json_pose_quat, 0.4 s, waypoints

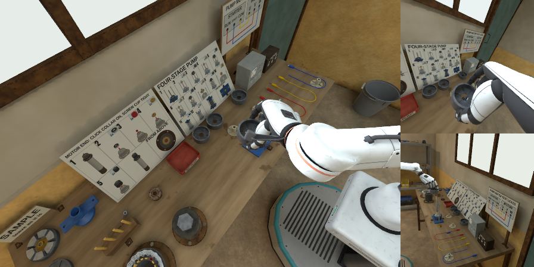R 586 186 284, 35 2 -94, 46 -88 15, 56, tips 20 14 177, 22 119 178, 9 64 89, -15 61 80, -31 59 73. Base. Camera 468 521 802, 40 -36 -84, -75 -66 -8
{"arm": {"position": [0.586, 0.186, 0.284], "rotation": [0.034, 0.953, 0.246, 0.173], "gripper": 0.056, "thumb": [0.020, 0.014, 0.177], "index": [0.022, 0.119, 0.178], "middle": [0.009, 0.064, 0.089], "ring": [-0.015, 0.061, 0.080], "little": [-0.031, 0.059, 0.073]}, "base": [0.000, 0.000, 0.000]}

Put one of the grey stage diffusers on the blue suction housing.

{"arm": {"position": [0.587, 0.094, 0.304], "rotation": [0.034, 0.955, 0.241, 0.172], "gripper": 0.040, "thumb": [0.024, 0.047, 0.173], "index": [0.024, 0.087, 0.174], "ring": [-0.015, 0.060, 0.080], "little": [-0.030, 0.059, 0.073]}}
